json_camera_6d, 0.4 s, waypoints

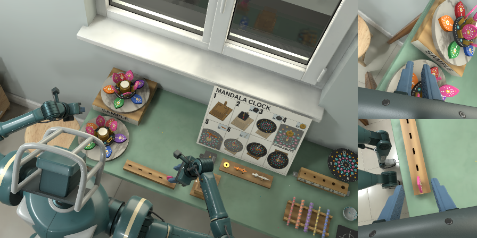R -19 226 1770, -52 25 82, 37 -80 48, 48. L -426 -38 1876, 34 -2 94, 93 -14 -34, 16. Base. Camera 1759, 7 -49 -87
{"right": {"position": [-0.019, 0.226, 1.770], "rotation": [-0.771, -0.549, -0.323, 0.366, -0.797, 0.480], "gripper": 0.048}, "left": {"position": [-0.426, -0.038, 1.876], "rotation": [-0.144, -0.989, 0.025, 0.931, -0.144, -0.335], "gripper": 0.016}, "base": [0.000, 0.000, 0.000]}

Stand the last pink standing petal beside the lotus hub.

{"right": {"position": [-0.029, 0.245, 1.811], "rotation": [-0.764, -0.556, -0.327, 0.372, -0.794, 0.481], "gripper": 0.048}, "left": {"position": [-0.426, -0.038, 1.876], "rotation": [-0.144, -0.989, 0.025, 0.931, -0.144, -0.335], "gripper": 0.016}, "base": [0.000, 0.000, 0.000]}
